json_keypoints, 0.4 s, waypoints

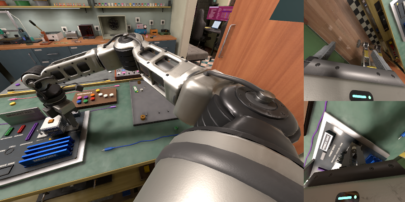R 536 -124 66, -1 0 -100, -99 -15 1, 14. L 380 385 317, 0 0 -100, 0 -100 0, 110. Base. Head -55 40. Camera 89 -69 438, 44 -63 -64, -82 -57 0
{"right": {"points": [537.3, -123.8, 186.3, 553.0, -121.5, 66.2, 519.3, -126.5, 66.5]}, "left": {"points": [380.1, 384.7, 437.2, 380.3, 319.5, 317.3, 380.1, 449.5, 317.1]}, "base": [0.0, 0.0, 0.000], "head": [-0.959, 0.697]}

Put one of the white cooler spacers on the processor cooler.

{"right": {"points": [536.5, -123.9, 176.4, 545.6, -122.6, 56.4, 525.8, -125.5, 56.5]}, "left": {"points": [380.4, 384.6, 437.0, 380.6, 319.5, 317.0, 380.4, 449.5, 316.9]}}
